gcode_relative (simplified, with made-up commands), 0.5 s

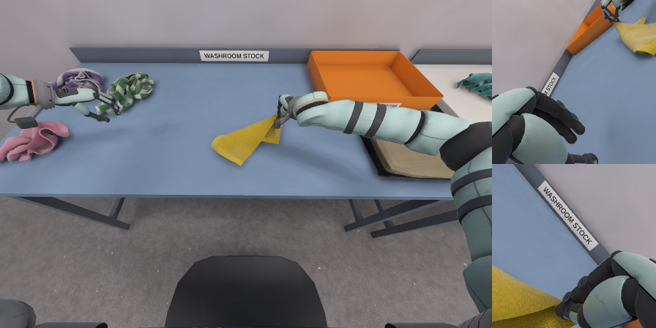R 646 -120 867, 30 6 -95, 94 16 31, 0, tips 10 38 103, 17 34 102, 2 46 106. L 566 407 932, 17 -20 -96, -62 74 -26, 23, tips 13 -21 104, 18 -57 105, 3 -56 105. Base. Head 0 46. Camera 183 2 1275, 53 0 -85, 0 -100 0

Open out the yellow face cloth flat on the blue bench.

T2 G91 G1 X-17.1 Y-63.9 Z-5.9 A0.5 B1.0 C6.7 S28.4
T2 M100 (thumb) 0.7 2.5 0.1
T2 M100 (index) 0.0 -3.1 0.0
T2 M100 (middle) 0.0 -2.6 -0.1
